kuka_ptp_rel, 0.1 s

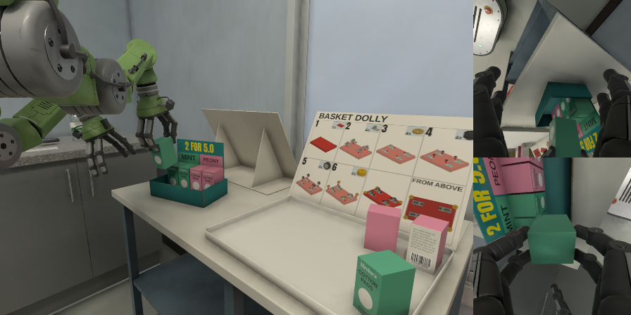R joints -50 4 63 46 127 129 -14, 440 181 176, 21 6 -98, -94 -26 -21, 51, tips 18 -34 146, 18 34 146, -18 34 147, -18 -34 146. L joints 40 -31 29 122 145 143 -55, 337 302 114, 33 -17 -93, 82 55 19, 126, tips 19 74 147, 18 -74 146, -18 -74 146, -18 74 147. Torso joints 751. Base. Camera 51 -587 320, 66 72 -23, 73 -68 -1

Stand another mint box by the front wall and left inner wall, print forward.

R: PTP_REL {A1 -0.29, A2 0.66, A3 -0.28, A4 -0.59, A5 -0.02, A6 -0.02, A7 -0.33}
R: GRIP(36.4)
L: PTP_REL {A1 0.05, A2 0.02, A3 0.01, A4 -0.05, A5 0.01, A6 0.01, A7 -0.05}
L: GRIP(125.8)
